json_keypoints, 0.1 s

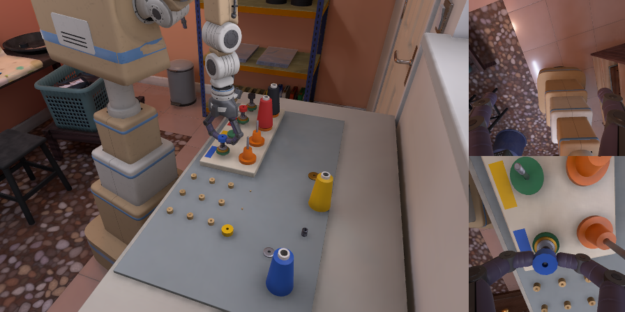R -59 -531 935, 0 1 -100, -2 -100 -1, 22, tips 0 -21 130, 0 17 130. L 454 134 1057, 0 0 -100, 0 -100 0, 126, tips 0 75 146, 0 -74 147. Base. Camera -696 -1009 1480, 66 45 -60, 57 -82 0
{"right": {"points": [-59.2, -531.5, 1054.6, -59.1, -509.7, 934.8, -59.8, -551.5, 934.5], "thumb": [0.0, -21.4, 129.8], "index": [0.0, 17.1, 130.3]}, "left": {"points": [453.8, 133.6, 1176.9, 453.9, 60.7, 1056.8, 454.4, 206.8, 1057.0], "thumb": [0.0, 74.6, 146.0], "index": [0.0, -74.1, 146.5]}, "base": [0.0, 0.0, 0.000]}

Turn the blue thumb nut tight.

{"right": {"points": [-59.3, -530.8, 1055.1, -59.1, -504.8, 935.3, -60.1, -554.9, 934.9], "thumb": [0.0, -26.4, 129.8], "index": [0.0, 23.1, 130.3]}, "left": {"points": [453.8, 133.7, 1176.9, 454.0, 60.8, 1056.8, 454.5, 206.9, 1057.0]}}
